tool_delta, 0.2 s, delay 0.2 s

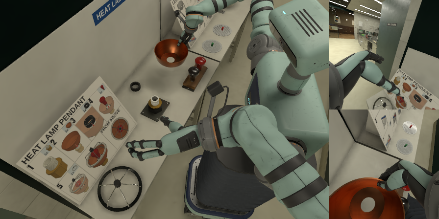R 81 766 917, -56 80 -20, 56 55 62, 0, tips 13 32 104, 18 42 105, 4 45 106. L -33 421 222, -68 53 52, 66 13 74, 81, tips 13 10 103, 18 -89 104, 3 -89 105. Base. Camera 935, 0 83 56, 100 0 0

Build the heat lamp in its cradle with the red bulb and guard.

R465425544506486481500t504513495i499492497m500494496 L500500501500500500500 B500500500
